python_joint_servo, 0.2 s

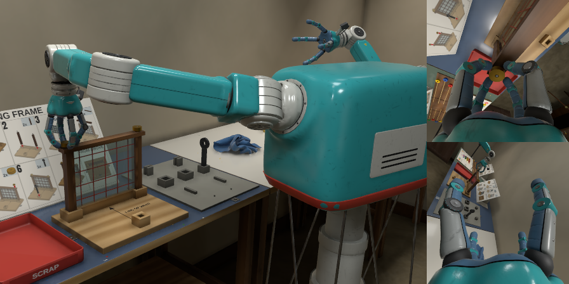R joints 49 50 7 81 -53 87 -139, 496 -288 451, 10 99 -7, 99 -10 7, 126, tips 0 -73 123, 72 0 123, 0 72 123, -72 0 123. L joints 64 94 -62 80 -79 90 -85, 428 589 225, 0 0 -100, 5 -100 0, 31, tips 0 22 122, 22 0 123, 0 -22 123, -22 0 123. Torso joints 459. Base. Camera -737 916 599, 79 -53 -30, -55 -84 4
right.servo_j([0.854, 0.872, 0.115, 1.410, -0.925, 1.517, -2.430])
right.gripper.move(0.126)
right.move_thumb(0.000, -0.073, 0.123)
right.move_index(0.072, 0.000, 0.123)
right.move_middle(0.000, 0.072, 0.123)
right.move_ring(-0.072, 0.000, 0.123)
left.servo_j([1.122, 1.634, -1.091, 1.398, -1.381, 1.563, -1.477])
left.gripper.move(0.031)
left.move_thumb(0.000, 0.022, 0.122)
left.move_index(0.022, 0.000, 0.123)
left.move_middle(0.000, -0.022, 0.123)
left.move_ring(-0.022, 0.000, 0.123)
torso.move(0.459)
base.move(0.000, 0.000, 0.000)

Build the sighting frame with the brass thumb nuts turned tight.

left.servo_j([1.147, 1.636, -1.079, 1.418, -1.385, 1.589, -1.432])
left.gripper.move(0.040)
left.move_thumb(0.000, 0.026, 0.123)
left.move_index(0.027, 0.000, 0.123)
left.move_middle(0.000, -0.027, 0.123)
left.move_ring(-0.026, 0.000, 0.123)
